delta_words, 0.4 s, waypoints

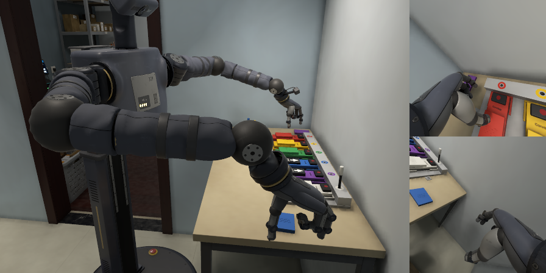R 172 363 457, 0 100 -1, 99 0 13, 79, tips 15 0 125, 24 93 126, 6 94 126, -10 40 66, -21 39 60. L 447 432 1368, 10 98 -15, -82 -1 -57, 50, tips 15 -3 124, 15 -92 125, 6 -43 75, -11 -40 66, -22 -40 60. Base. Camera 1346, 0 34 94, 100 1 0

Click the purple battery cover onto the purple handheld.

R right 0 open 1i500500500m500500500l500500500 L right 62 down 2 away 96 tipnear 5 ccw 35 tipright 7 open 1t500501500i500500500m500500499r501500500l500501500
